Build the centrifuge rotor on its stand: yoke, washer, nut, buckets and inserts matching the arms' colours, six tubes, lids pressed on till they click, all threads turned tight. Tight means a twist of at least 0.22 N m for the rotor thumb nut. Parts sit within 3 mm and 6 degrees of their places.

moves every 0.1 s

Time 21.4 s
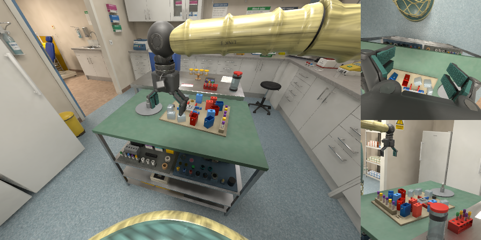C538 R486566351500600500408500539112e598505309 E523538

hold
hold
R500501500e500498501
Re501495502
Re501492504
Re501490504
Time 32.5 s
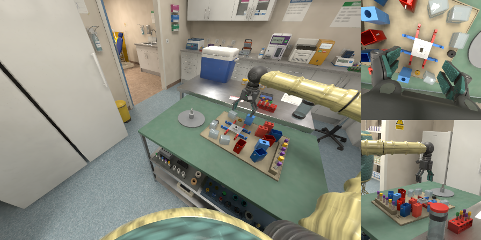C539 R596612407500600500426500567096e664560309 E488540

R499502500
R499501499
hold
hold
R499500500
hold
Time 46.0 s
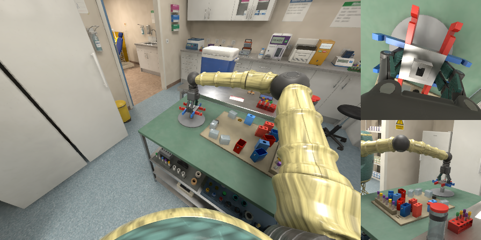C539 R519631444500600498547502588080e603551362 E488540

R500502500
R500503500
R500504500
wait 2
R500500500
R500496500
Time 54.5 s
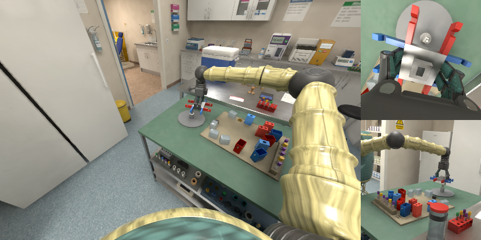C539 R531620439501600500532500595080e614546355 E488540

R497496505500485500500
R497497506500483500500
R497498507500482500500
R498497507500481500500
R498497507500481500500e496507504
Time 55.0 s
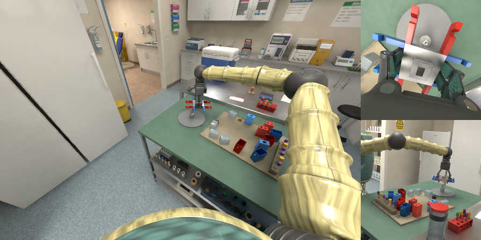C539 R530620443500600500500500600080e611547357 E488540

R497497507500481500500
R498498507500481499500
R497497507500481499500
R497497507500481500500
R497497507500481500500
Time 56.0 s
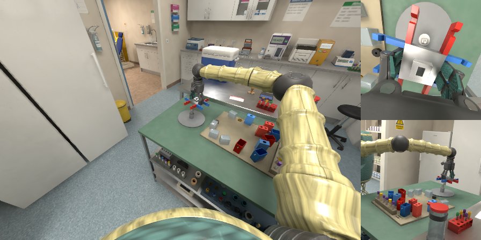C539 R527620452501600500434501575080e605551361 E488540

R498497504500486499500
R498497504500488499500
R498497504500490500500
R499498503500492500500
R499498502501494500500
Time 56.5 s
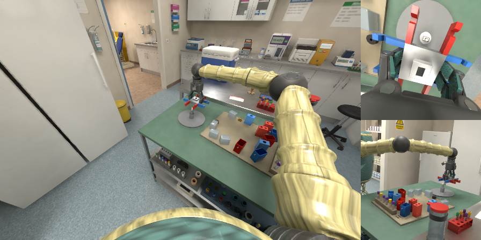C539 R527620454501600500420501559080e602552363 E488540

R499500501501496500500
R499501500500497500500
R499502499
R500501499
R500500499
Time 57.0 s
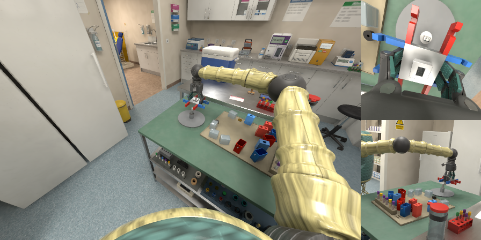C539 R527622455501600500417501556080e602553363 E488540

hold
hold
hold
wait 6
R499492499500499500500
R498489499500498500500
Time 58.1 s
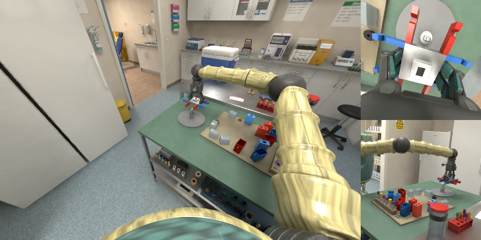C539 R526621455501600500416501555080e602553363 E488540

R498490499500496500500
R497495499500494500500
R496497499500493500500
R496498498500491500500
R495497498500489500500
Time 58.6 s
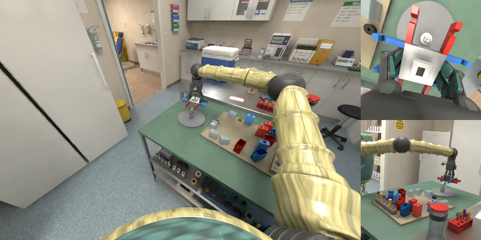C539 R525620454501600500410501543080e602553363 E488540

R494497498500487500500
R493497498500485500500
R492497498500484500500
R492497498500483500500
R491497498500482500500
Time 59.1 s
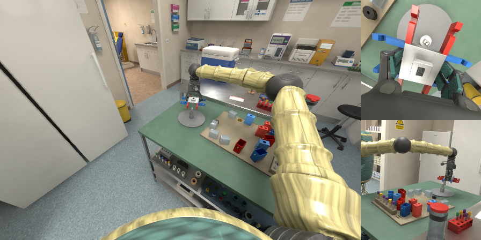C539 R521620454501600500401501514080e600553364 E488540

R491497498500481500500
R492497498500481500500
R492497497500481500500
R492497497500481500500
R491497498500482500500
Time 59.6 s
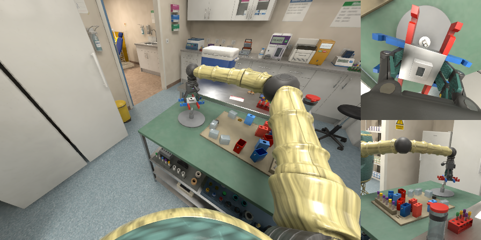C539 R517620453501600500402501478080e598554365 E488540

R491497498500482500500
R491497498500481500500
R491497497500481500500
R491497497500481500500
R492497498500482500500
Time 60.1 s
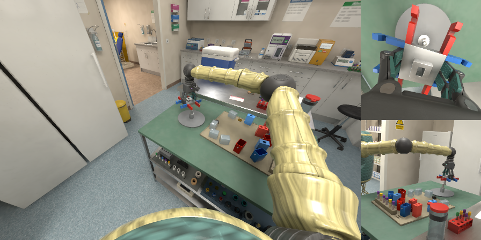C539 R513620452501600501416501445080e596555366 E488540

R493497498500484500500e499505501
R494497498500487500500e501524504
R495498498500492500500e505548504
R499500499e502558505
R502500500e501539502
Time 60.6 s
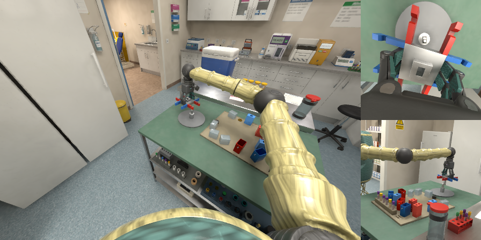C539 R511620452500600501426501432080e596571368 E488540

hold
hold
hold
hold
hold
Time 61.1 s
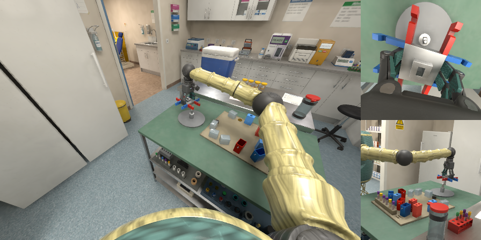C539 R511620452501600501426501433080e596575368 E488540

hold
hold
hold
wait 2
R500494499500501500500
R500491498500503500500
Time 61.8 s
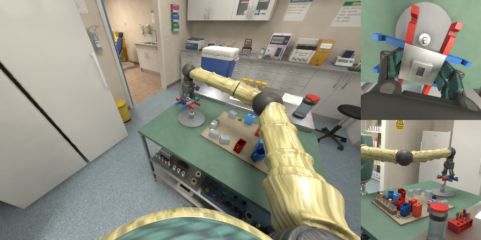C539 R511620452501600501426501433080e596575368 E488540

R501492498501506500500
R501496497501509500500
R502498497500512500500
R503498497500515500500
R504497496500517500500
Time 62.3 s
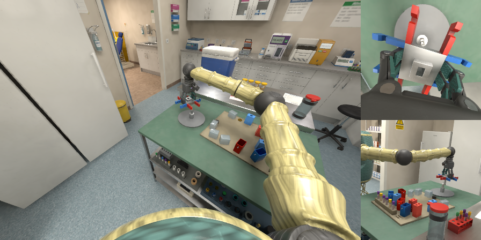C539 R512619451501600501414501448080e598574367 E488540

R505497495500519500500
R505497495500519500500
R504497496500519500500e505503498
R503497496500519500500
R503497495500519500500
